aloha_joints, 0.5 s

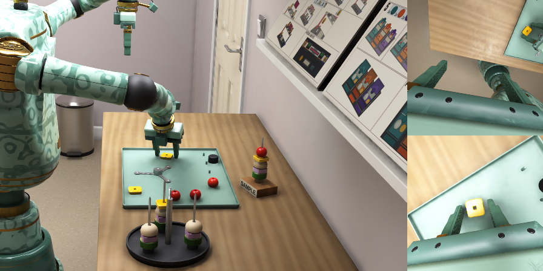R joints 87 5 -110 82 -115 48 0, 472 108 22, 15 43 -89, 95 -32 1, 50. L joints 108 75 -75 124 163 -142 108, 348 342 302, 0 0 -100, 0 -100 0, 110. Torso joints 355. Base. Camera 312 -1795 771, 13 93 -34, 99 -12 5
[1.889, 1.313, -1.315, 2.160, 2.852, -2.476, 1.877, 1.00, 1.527, 0.079, -1.925, 1.430, -2.007, 0.844, -0.008, 0.45, 0.355, 0.000, 0.000, 0.000]

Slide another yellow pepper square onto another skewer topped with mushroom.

[1.889, 1.313, -1.315, 2.160, 2.852, -2.476, 1.877, 1.00, 1.526, 0.084, -1.924, 1.436, -2.010, 0.840, -0.004, 0.25, 0.355, 0.000, 0.000, 0.000]
